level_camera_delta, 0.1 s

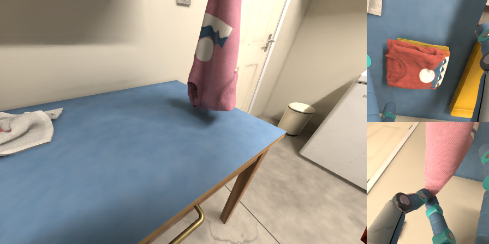R 111 -229 431, -3 87 49, -99 -9 10, 0, tips 0 -5 124, 75 0 122, 0 3 127, -75 0 122. L -505 -72 -19, 0 100 0, 100 0 -3, 126, tips 0 73 123, 93 0 112, 0 -72 123, -93 0 112. Base. Head -29 34. Camera 246, 0 57 82, 100 0 0

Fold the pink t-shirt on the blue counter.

R499517500498500500500t500530475i501500501m500454458r500500499 L500500500t500500500i503500497m500500500r497500497 B500500500
